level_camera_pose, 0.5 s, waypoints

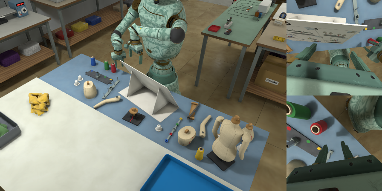R -200 1039 1561, -1 100 0, 94 1 34, 43. L -56 846 1356, 0 100 0, -59 0 81, 110. Base. Camera 1135, 0 66 75, 100 0 0
R450760640499600500594501534043 L486711589500600500441500581110 B500500500

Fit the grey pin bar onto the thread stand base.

L486712589 B525562528
